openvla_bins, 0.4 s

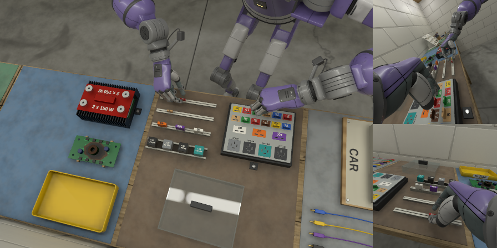R -18 -92 898, 52 50 69, -32 87 -38, 6, tips 15 32 124, 15 62 126, 7 43 74, -10 40 66. L 212 -50 803, -26 32 91, 96 -2 28, 0, tips 21 -44 81, 18 -47 124, 6 -43 74, -10 -40 66. Base. Camera 827, -9 -37 -92

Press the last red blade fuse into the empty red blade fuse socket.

128 130 135 128 128 128 15 128 128 128 128 128 128 127 129 129 128 128 128 129 126 129 128 128 128 0 128 128 128 128 128 128 128 128 128 128 128 128 128 128 128
